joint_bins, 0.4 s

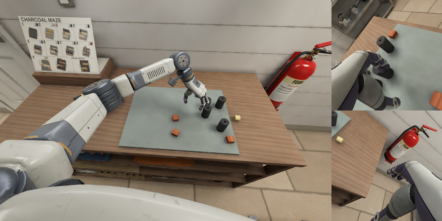R joints -28 60 64 120 77 -93 3, 360 -516 262, 0 0 -100, 100 0 0, 96, tips 15 -12 123, 21 106 124, 4 106 125, -13 107 122, -28 104 102. L joints 68 14 -69 67 96 -76 -60, 569 -32 105, 0 1 -100, 27 96 0, 66, tips 15 -6 125, 24 -87 126, 6 -87 126, -10 -41 66, -21 -39 59. Torso joints 665. Base. Head 12 52. Camera 123 16 600, 60 13 -79, 21 -98 0

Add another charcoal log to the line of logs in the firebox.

128 128 128 129 128 128 128 255 128 128 128 128 128 128 128 128 128 128 128 128 128 128 128 135 90 126 85 124 131 123 176 128 128 128 128 128 128 128 128 128 128 128 128 128 128 128 128 128 128 128 128 128
